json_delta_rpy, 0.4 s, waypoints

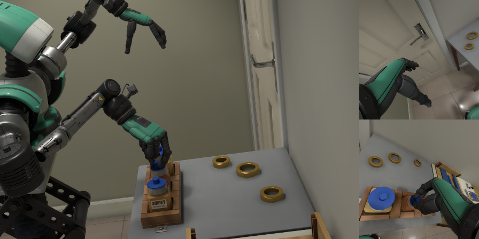R 411 -275 1017, 0 1 -100, 88 -47 -1, 9, tips 15 35 124, 23 58 125, 6 60 125, -10 42 56, -22 42 51. L 424 169 1221, 0 0 -100, -100 0 0, 96, tips 15 12 123, 21 -106 124, 4 -106 125, -13 -107 122, -28 -104 102. Base. Camera 451 -1587 1623, 3 93 -36, 99 -8 -14

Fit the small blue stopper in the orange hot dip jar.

{"right": {"position": {"x": 0.1, "y": -0.1, "z": -0.4}, "rotation": {"roll": 0.2, "pitch": -0.2, "yaw": 0.1}, "grip": 0.13, "thumb": {"thumb_x": -0.1, "thumb_y": -2.7, "thumb_z": 0.2}, "index": {"index_x": 0.3, "index_y": 2.5, "index_z": 0.5}, "middle": {"middle_x": 0.0, "middle_y": 2.3, "middle_z": 0.5}, "ring": {"ring_x": 0.7, "ring_y": -0.5, "ring_z": 0.5}, "little": {"little_x": 0.8, "little_y": -0.8, "little_z": 0.4}}, "left": {"position": {"x": 0.0, "y": 0.1, "z": -0.3}}, "base": {"forward": -0.1, "left": -0.5, "turn_left": 0.0}}
